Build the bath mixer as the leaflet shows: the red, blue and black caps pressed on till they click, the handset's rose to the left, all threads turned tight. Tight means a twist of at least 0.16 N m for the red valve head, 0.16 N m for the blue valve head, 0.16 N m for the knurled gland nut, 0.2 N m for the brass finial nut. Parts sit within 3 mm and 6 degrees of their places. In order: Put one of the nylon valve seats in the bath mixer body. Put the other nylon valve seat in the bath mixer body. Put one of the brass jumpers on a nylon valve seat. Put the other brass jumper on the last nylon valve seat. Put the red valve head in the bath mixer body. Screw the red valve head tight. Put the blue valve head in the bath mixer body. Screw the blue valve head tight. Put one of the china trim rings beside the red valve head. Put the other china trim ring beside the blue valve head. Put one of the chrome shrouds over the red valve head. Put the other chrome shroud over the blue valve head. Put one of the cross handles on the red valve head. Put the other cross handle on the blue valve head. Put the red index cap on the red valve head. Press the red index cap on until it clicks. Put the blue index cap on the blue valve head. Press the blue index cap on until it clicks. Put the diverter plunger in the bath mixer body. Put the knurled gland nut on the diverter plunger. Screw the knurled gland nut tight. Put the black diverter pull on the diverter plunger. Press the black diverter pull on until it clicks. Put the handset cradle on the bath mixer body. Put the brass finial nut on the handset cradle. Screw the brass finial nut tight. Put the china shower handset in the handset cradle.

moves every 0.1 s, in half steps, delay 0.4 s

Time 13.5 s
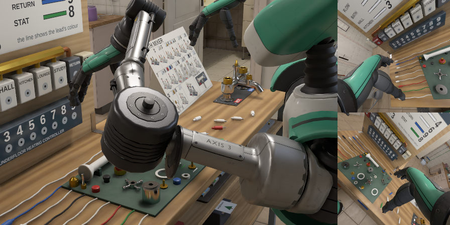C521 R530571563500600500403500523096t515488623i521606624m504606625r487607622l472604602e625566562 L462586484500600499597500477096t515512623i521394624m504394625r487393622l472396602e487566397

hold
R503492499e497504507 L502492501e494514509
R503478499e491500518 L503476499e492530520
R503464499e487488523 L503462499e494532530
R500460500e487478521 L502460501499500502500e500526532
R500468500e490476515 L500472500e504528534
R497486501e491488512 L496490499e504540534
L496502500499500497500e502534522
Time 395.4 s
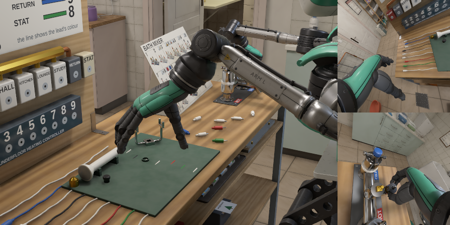C521 R583637710500600499591500542025t514526624i523567625m507567625r490540557l479541552e623590643 L490596449500600500600500498096t515512623i521394624m504394625r487393622l472396602e579579402

Rr499502499
R499496502
hold
hold
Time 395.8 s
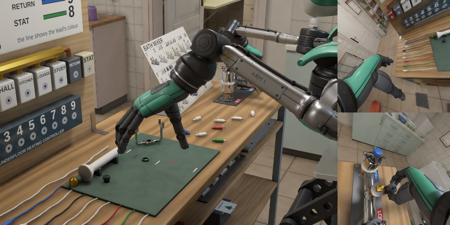C521 R583637710500600500591500542026t515526624i524567625m506568625r490541556l478542551e623590643 L490596449500600500600500498096t515512623i521394624m504394625r487393622l472396602e579579402

Rt502511498i499495500m500493498
Rt501506499i499498500m500496499
Rt500499500i500500499m500500499
R500498500500498500500i500501500m500501500
R501500498500494500500t500498500i500502500m500502500
R501500498500470500500t500498500i500503500m500502500
R500500500499434502500t500497500i500503500m500503500
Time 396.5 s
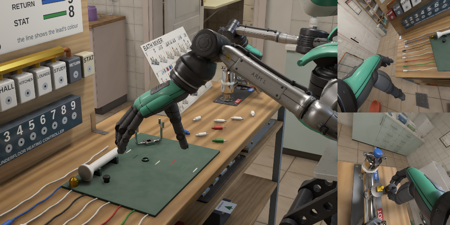C521 R583636711500600500591500542026t515526624i524566625m506568625r490543556l478542551e623590643 L490596449500600500600500498096t515512623i521394624m504394625r487393622l472396602e579579402

R502502501497410501500t500497500m500503500r500499501l500500501e605486507
R503500499497402501500i500502500r500498504l500498504
R503500499499400502500t500498500i500502500l500499503
R501500498499398502500r500499506l501498505
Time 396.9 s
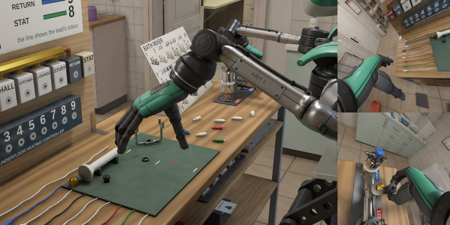C521 R582636711500600500577500564032t515523624i524570625m506571625r490543556l478542551e632590644 L490596449500600500600500498096t515512623i521394624m504394625r487393622l472396602e579579402

R500500500499400502500l500500503
R500500500499400502500m501500500r500500504l500500503
R502498501499422502500l501500502
R501498503501462503500r500500502l501500501
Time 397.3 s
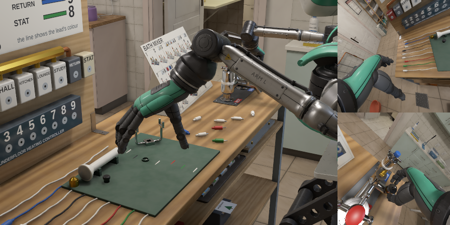C521 R583636710501600499514501599037t515521624i524572625m506573625r490541561l478540555e653585643 L490596449500600500600500498096t515512623i521394624m504394625r487393622l472396602e579579402

R501500503l501500501
Ri500501501r500500501l500499501
hold
hold
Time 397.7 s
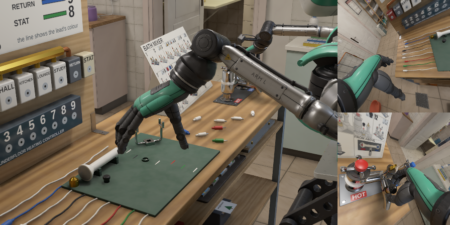C521 R583636710501600500462501593037t515521624i524572625m507573625r490541564l478540558e662582641 L490596449500600500600500498096t515512623i521394624m504394625r487393622l472396602e579579402

hold
R503502499
hold
hold
hold
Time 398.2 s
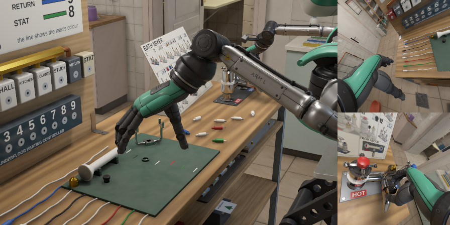C521 R583636710500600500461500592037t515521624i524573626m507573625r490540566l478539559e663582640 L490596449500600500600500498096t515512623i521394624m504394625r487393622l472396602e579579402

Rt500505500i500493500m500495500
hold
Ri500493499m500495500
R498498499498502499500t500501500i500498500m500499500
R498498499498504499500t501506499i499497499m500498499r500500499l501500499
R498500499500512500500t501511497i499495498m499496498r500500497l501501497
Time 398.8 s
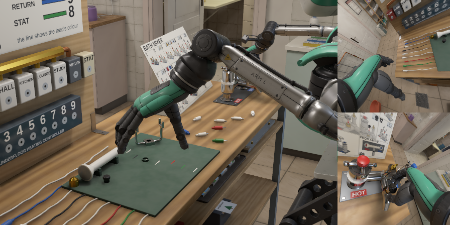C521 R583636710500600500461500592032t515523624i524570626m507570625r490540566l478539559e663581640 L490596449500600500600500498096t515512623i521394624m504394625r487393622l472396602e579579402

R501500498500544500500t501512497i499494498m499495498
R500498500501580498500t502512497i499493498m500494498r500500497l501500497
R499498502503598499500t502512497i499492498r500500497l501500498
R500498500503600499500m500493498l500500498e418522517
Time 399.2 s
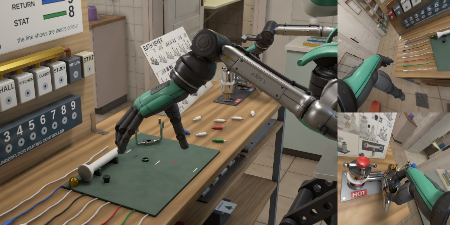C521 R583636710500600499465501594027t514525624i524566625m506567625r490540564l479539558e662582641 L490596449500600500600500498096t515512623i521394624m504394625r487393622l472396602e579579402

R500498500501600498500t502513497r500500497l500500498
R500498500501602498500l500500498
R498498499501602496500r500501497l500501498
R499496497501594496500
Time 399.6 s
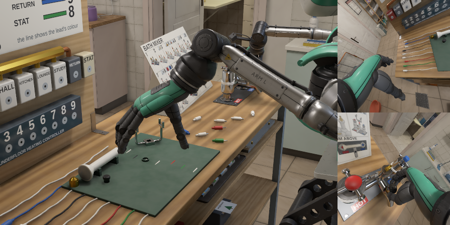C521 R583637710499600499530501596025t515526624i524566625m507567625r490540561l479540555e650587644 L490596449500600500600500498096t515512623i521394624m504394625r487393622l472396602e579579402

R500496496501560498500
Rr500501499l500501499
hold
hold
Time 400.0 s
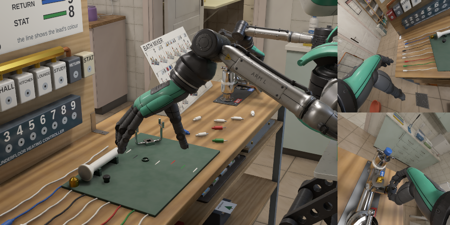C521 R583637710500600499581500558025t514526624i524565625m506567625r490541558l478540552e627590643 L490596449500600500600500498096t515512623i521394624m504394625r487393622l472396602e579579402

Rt501509498i499494499m500495498r500501499
R498498499500498500500t500503500i500498500m500498500r500500499
R498498499500494500500t500499500i500501500m500501500r500499500
R500498500500486500500t500499500m500501500r500499501
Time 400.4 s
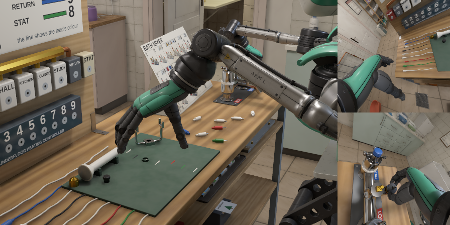C521 R583637710500600500590500543025t515526624i524566625m506567625r490542557l478542551e624590643 L490596449500600500600500498096t515512623i521394624m504394625r487393622l472396602e579579402

R500500500500454500500t500498500i500501500m500502500
R500500500497420501500t500497500i500502500m500502500e595490510
R503500499497402501500t500496500i500504500m500503500
R503500499499400502500
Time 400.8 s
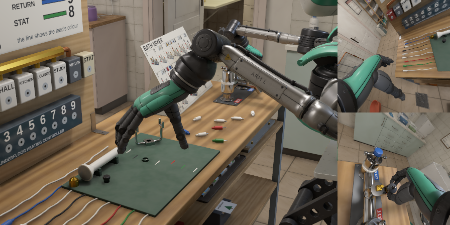C521 R583636710500600500588500547028t515525624i524568626m506569626r490541557l478542551e625590643 L490596449500600500600500498096t515512623i521394624m504394625r487393622l472396602e579579402

R500500500499400502500i500503500r500500502l500498504
R500500500497400501500r500499506l500499503
R500500500497400501500l501498504
R502498501499406502500r500500503l501499504
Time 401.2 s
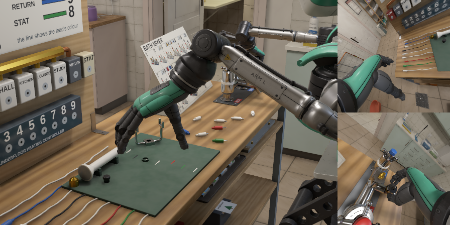C521 R583637710501600500540500591035t515522624i524571626m506572626r490541557l478542551e646588644 L490596449500600500600500498096t515512623i521394624m504394625r487393622l472396602e579579402

R501496503500442504500i499500500r500500502l501499504
R501496503500478504500r500500502l500500503
Rr500500502
Rr500500502
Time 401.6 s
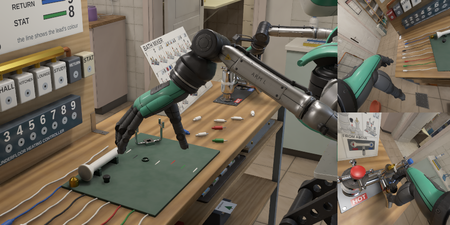C521 R583637710502600499469501595037t515521624i524573626m506573626r490540563l479539556e661582641 L490596449500600500600500498096t515512623i521394624m504394625r487393622l472396602e579579402

R500500500500502500500t500502501i500496500m500496500
Rt500504501i500494500m500494500
R500500500500502500500t500505500i500494500m500494500
R499500502500502500500t500506500i500495500m500496500
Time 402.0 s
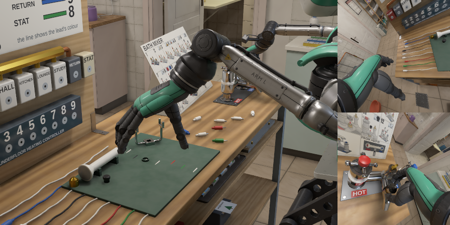C521 R583636710500600500460500592037t515521624i523573626m506573626r490540565l478539559e663582640 L490596449500600500600500498096t515512623i521394624m504394625r487393622l472396602e579579402

R499500502500504500500t500505498i500498499m500498498
R500500500500506500500t501511497i500497498m500496497r500500497l500500498
R500502500500514500500t501516496i499495498m499494497l501500497
R500500500500546500500r500500497
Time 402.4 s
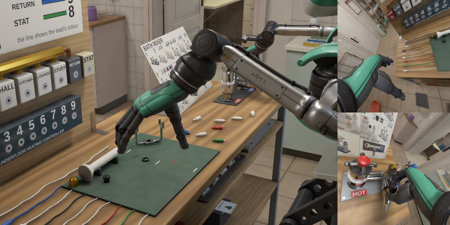C521 R583636710500600500462500592028t515524625i524567626m506567626r490540566l478539559e663582640 L490596449500600500600500498096t515512623i521394624m504394625r487393622l472396602e579579402

R499500502500580500500t502514497r500500497l501501497
R499500502503596499500i499494499m500493498e433524516
R499498502503600499500r500500497l500500498
R499498502501602498500r500500497l500500498
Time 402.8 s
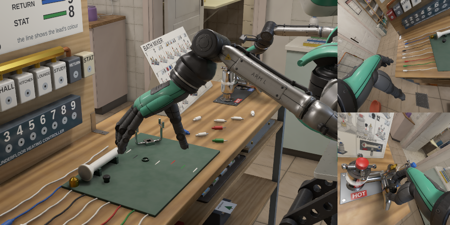C521 R583637710500600499485501599026t515526624i523567625m506568625r490540563l479539556e661583641 L490596449500600500600500498096t515512623i521394624m504394625r487393622l472396602e579579402

R499500502501602498500e395522505
R500498500501602498500r499501498l500501498
R500498500501594496500
R499498497501560496500
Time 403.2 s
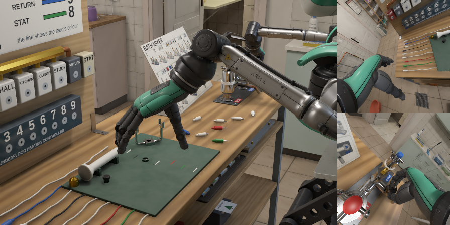C521 R583637710499600499556501583025t515526624i523566625m506567625r491540559l479540553e644588644 L490596449500600500600500498096t515512623i521394624m504394625r487393622l472396602e579579402

R499498497501522498500r500501499l500501499
hold
Rt501510498i499495499m500493498r500501499
Rt501508498i500496499m500494498r500501499
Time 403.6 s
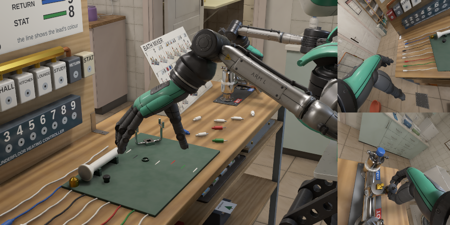C521 R583637710500600500591500542025t515527624i523567625m506568625r490541557l478541552e624590643 L490596449500600500600500498096t515512623i521394624m504394625r487393622l472396602e579579402

hold
Rt500504499i500498499m500497499
Rt500501500i499500500m500499500r500499500
R500500500500496500500t500499500i499501500m500501500
R500500500500494500500t500499500i500502500m500502500
R500500500500472500500t500498500i500502500m500502500
